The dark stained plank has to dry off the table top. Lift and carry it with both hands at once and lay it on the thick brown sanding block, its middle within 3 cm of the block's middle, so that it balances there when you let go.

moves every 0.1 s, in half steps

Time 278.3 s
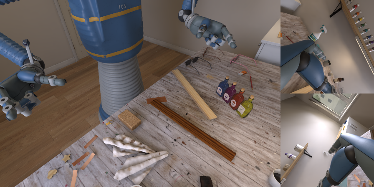C542 R414579338586496449449501414102t527485697i527657700m510570620r482565607e296529441 L591578430483509402405474514104t527515697i527340699m510430620r482435607e596474537

R538496520476490520500t500514501 L495496469507512470500t500487501i500513500
R557498527465484529500t500511500i500493499 L493496455510518458500t500491500i500513500
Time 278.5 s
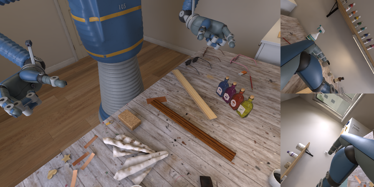C542 R416580339587497450450496413090t527494698i526650700m510570620r482565607e296529439 L590578428481511402404478516089t527506698i527352699m510430620r482435607e595474535

R577500536454480536500t500512500i500490500 L489498440514522446500t500492500i500514500
R591504541447478543500t500511500i500489500 L487500426516526437500t500491499i500513500
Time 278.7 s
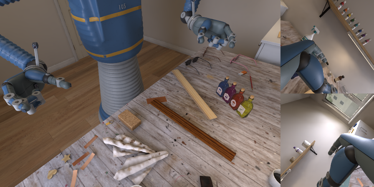C542 R422580342589500455456480412078t527503698i526644700m510570620r482565607e298529434 L589578423477518404403492522076t527499698i527363700m510430620r482435607e592472530

R604506548443476545500t500511500i500489500 L484502417518528431500t500490500i500513500
R609508551442474547500t500510500i500489500e555500397 L482506413517528428500t500489500i500512495e420488398
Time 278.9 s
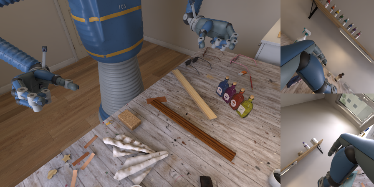C542 R428581345591503459462466414070t527508698i526639700m510570620r482565607e302530427 L588579419474525407404505528069t527494698i527369700m510430620r482435607e587471523

R615512553442474547500t500510500i500489500e561494391 L479510409517528428500t500488500i501512489e414492396
R618516555440474548500t500509500i500489497 L478514408517528428500t500489500i501506491
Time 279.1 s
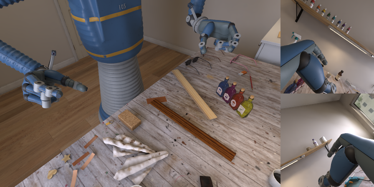C542 R438582350593510465476445420058t527516698i526630700m510570620r482565606e306530419 L587581410472537411411525539055t527486698i527380694m510430620r482435607e581470515

R621520558440474548500t500509500i502488490 L476520406517528428500t500489500i502504491
R621522558442474549500t500509496i503489485 L475524405517526428500t500490496i501502494
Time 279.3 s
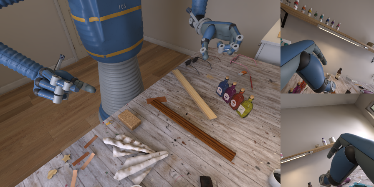C542 R448584354593517468489430430048t527521698i527622696m510570620r482565606e312529410 L585583402472546416421540548047t527479698i528383689m510430620r482435607e574470508

R619526557446474547500t501510491i501495491 L475526408516526433500t501489490
R615526556447474546500t502510485i501498493e624438370 L474528410515524435500t501491488e422522427
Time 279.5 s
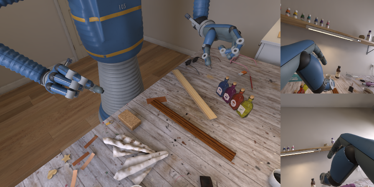C542 R455586357593522470499421438040t527527696i529616687m510570620r482565606e319525401 L584585397474553419431549554040t527473696i529385685m510430620r482435607e568471501

R617532557447474546500t502504497i500499501m500500499e636436373 L474530410515524435500t500497493e442528443
R620534559444474546500t499494507i500499498e634444389 L473536407516524433500t501497492e466532461
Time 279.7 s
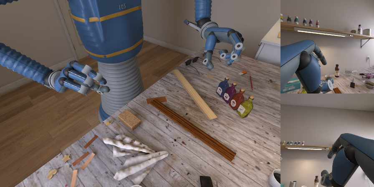C542 R466590362591531472516413454033t529534686i529615685m510570620r482565606e329520391 L582589388479562424448559562033t528467687i529385684m510430620r482435607e563473497

R625540563443474548500t500500498i500500499 L470540405516526430500t500499501i500503499m500500499r500500499e490540476
R626542564442474549500t500506493i500498499r500500499 L472544406517528428500t500501500i500500499m500499500r499500500e504550481
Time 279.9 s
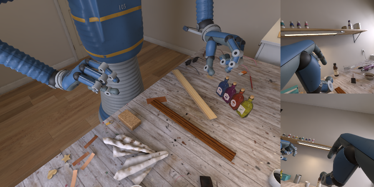C542 R475593367588538472530410469037t528529693i529615685m510570619r482565606e339517383 L580593380486569429465564569032t528466684i529385684m510430620r482435606e561475494

R625548563442474549500t500512490i500495500m500500495r500500496 L471548407515528427500t500500498r499500500e498552479
R620550562442474549500t500511495i501491499m500499495r500500495 L471552410515528427500t501499495i500499500r500500501e499564474
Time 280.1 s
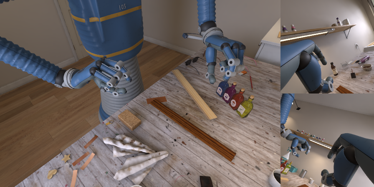C542 R485598372584545471543411486028t529537685i529613685m510570618r482565605e349514377 L578597372494574433484565574033t528467686i529385683m510430620r481435606e562478493

R616554561442474549500t500506498i501493499m500499495r500500495 L469556413515528427500e499570474
R613556559442474549500m501500495r500500495 L470560415514528429500m500501500e502578477
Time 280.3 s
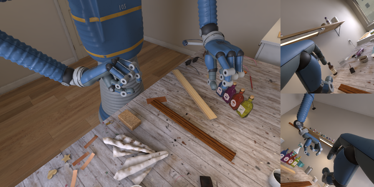C542 R492601375581550469552415499021t529542683i530608684m510570615r482565602e359511372 L577601367501577436498564577032t529466682i529385683m510429620r481435607e561482491

R608558558442474549500t500491500i499508500m500501504r500500504 L471564420514528429500e504586478
R605562556442474549500t500492499m500501507r500500506 L473566424514528429500e499594474
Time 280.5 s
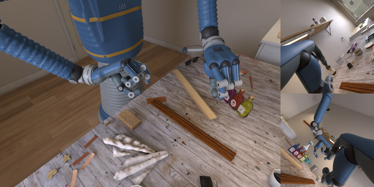C542 R503608380575556465565426520021t529541683i530608684m511570613r482565600e370508368 L575607358514579440521557580032t529465681i529385683m510430620r482435607e561487490

R596566555444474551500 L475570432514528429500e499604474
R590570553442474549500t500497499 L476574438514530429500e493610475
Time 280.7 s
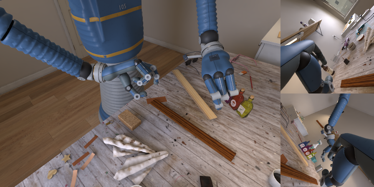C542 R511614383570560460572440535031t529535682i529615684m511570619r482565606e383505366 L573613352525578443538547580032t529465681i529385683m510430620r482435607e560493488

R579572547442474549500t500500499 L477580446513530431500e486616475
R570576543442474549500t500498501 L480584453513530431500e474620471
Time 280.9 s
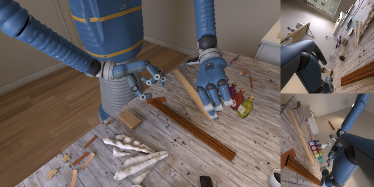C542 R517620387564562455576457549032t529535682i529615684m511570620r482565606e397502364 L572619347535575444553534578032t529465681i529385683m510430620r482435607e559501486

R556574535447476546500t499500500e704452521 L483582466511528437500e468612472
R541572529452480542500e687460531 L485578477509524443500e467608481
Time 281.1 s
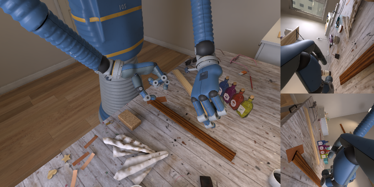C542 R522626389560562449577475559033t529534682i529615684m511570620r482565606e413498365 L572626343544570444564520574032t529465681i529385683m510430620r482435607e557508483

R525558520461484534500t500501499 L488564489508520454500e473590486
R513546512472488525500 L491550499505514466500e481576492
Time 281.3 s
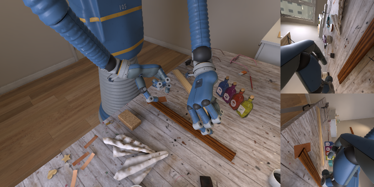C542 R524632391556562445575490565032t528535682i529615684m511570620r482565606e427495368 L571632341550565443570508571032t529465681i529385683m510430620r482435607e554514482

R504528508484492516500 L492530504502508480500e487556493
hold
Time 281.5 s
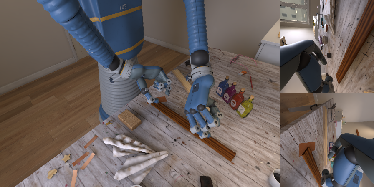C542 R525635391554561442574498567032t529535681i529615684m511570620r482565606e433494370 L571635340553562442573501568032t529465681i529385683m510430620r482435607e552517481

L494504508
hold
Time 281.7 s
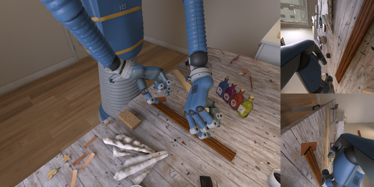C542 R525636391554561442573500568032t529535681i529615684m511570620r482565606e434494371 L571635340554561442573500568032t529465681i529385683m510430620r482435607e552518481

hold
hold
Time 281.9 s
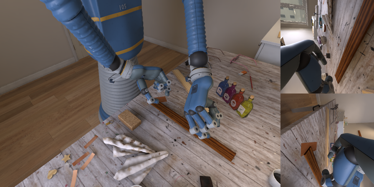C542 R525636391554561442573500568032t529535681i529615684m511570620r482565606e434494371 L571636341554561442573500568032t529465681i529385683m510430620r482435607e552518481

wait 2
R499494504
R501494506
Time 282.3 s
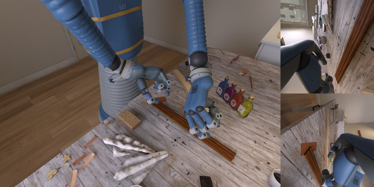C542 R525636391554561442573500568032t529535681i529615684m511570620r482565606e434494371 L571636341554561442573500568032t529465681i529385683m510430620r482435607e552518481

hold
hold
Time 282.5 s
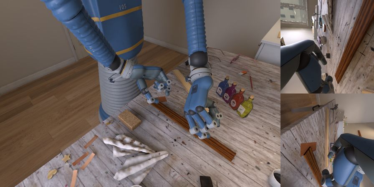C542 R525636391554561442573500568032t529535681i529615684m511570620r482565606e434494371 L571636341554561442573500568032t529465681i529385683m510430620r482435607e552518481

hold
R505506496 L496506502500502500500
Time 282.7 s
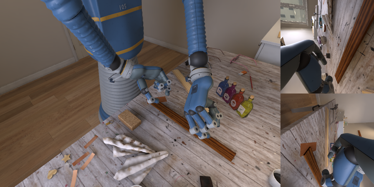C542 R525636391554561442573500568032t529535681i529615684m511570620r482565606e434494371 L571636341554561442573500568032t529465681i529385683m510430620r482435607e552518481

R509520491499502502500 L497518500
R510540490 L498538499501502498500
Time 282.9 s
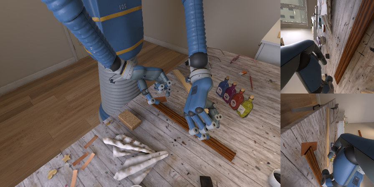C542 R526637390553562442574500568032t529535681i529615684m511570620r482565606e435495371 L571638340553562442574500568032t529465681i529385683m510430620r482435607e552520481

R509556491 L502552501
R505558496 L499556504
